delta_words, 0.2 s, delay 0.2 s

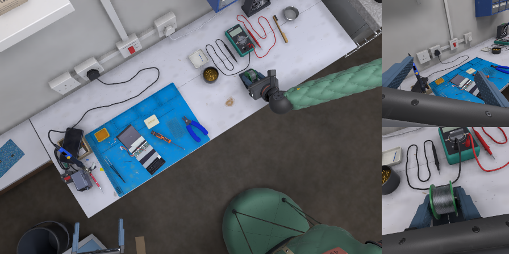R 246 1023 376, -38 59 71, 88 0 47, 43. L -272 772 -172, -4 7 100, 90 43 0, 110. Camera 1804, -1 99 15, 100 1 0

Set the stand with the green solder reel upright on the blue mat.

R left 2 up 20 near 1 tipaway 0 close 10 L away 1 tipaway 0
